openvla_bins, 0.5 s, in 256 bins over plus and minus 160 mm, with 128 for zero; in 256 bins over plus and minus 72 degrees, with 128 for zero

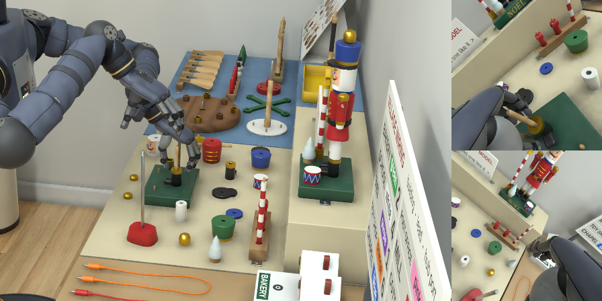R -161 -53 1634, -5 90 43, 100 7 -2, 96, tips 15 -12 123, 21 106 124, 4 106 125, -13 107 122, -28 104 102. L -125 41 1957, -5 91 42, -99 -10 10, 40, tips 15 -19 125, 21 -74 126, 3 -74 125, -12 -74 122, -28 -75 109. Base. Camera 953, 5 -90 -42

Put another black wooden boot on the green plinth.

128 128 128 128 128 128 255 128 128 128 128 128 128 128 128 128 128 128 128 128 128 128 140 91 153 127 155 141 108 128 128 128 128 128 128 128 128 128 128 128 128 128 128 128 128 128 128
